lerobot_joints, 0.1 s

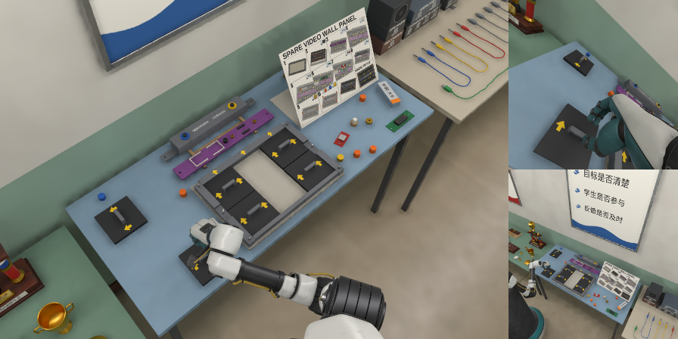R joints 2 21 112 1 -81 36, 437 -369 95, 1 0 -100, 87 -50 1, 26, tips 15 26 125, 23 67 125, 6 67 125, -10 40 66, -21 39 60. Torso joints 398. Base. Camera 93 145 1367, 19 -53 -82, -95 -33 -1
{"j1.pos": 1.6, "j2.pos": 21.3, "j3.pos": 112.5, "j4.pos": 0.5, "j5.pos": -81.5, "j6.pos": 35.7, "grip.pos": 27, "thumb_x.pos": 15.4, "thumb_y.pos": 26.2, "thumb_z.pos": 124.7, "index_x.pos": 23.5, "index_y.pos": 67.5, "index_z.pos": 125.2, "middle_x.pos": 6.4, "middle_y.pos": 67.2, "middle_z.pos": 125.4, "ring_x.pos": -9.7, "ring_y.pos": 39.9, "ring_z.pos": 66.0, "little_x.pos": -21.0, "little_y.pos": 39.3, "little_z.pos": 59.7, "t1.pos": 397.7, "forward.pos": 0.0, "left.pos": 0.0, "turn_left.pos": 0.0}

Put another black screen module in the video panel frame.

{"j1.pos": 1.1, "j2.pos": 20.7, "j3.pos": 111.3, "j4.pos": -0.1, "j5.pos": -79.8, "j6.pos": 35.6, "grip.pos": 27, "thumb_x.pos": 15.4, "thumb_y.pos": 25.5, "thumb_z.pos": 124.7, "index_x.pos": 23.6, "index_y.pos": 68.1, "index_z.pos": 125.7, "middle_x.pos": 6.4, "middle_y.pos": 67.7, "middle_z.pos": 125.5, "ring_x.pos": -9.7, "ring_y.pos": 39.9, "ring_z.pos": 65.7, "little_x.pos": -20.7, "little_y.pos": 39.3, "little_z.pos": 59.7, "t1.pos": 397.7, "forward.pos": 0.0, "left.pos": 0.0, "turn_left.pos": 0.0}
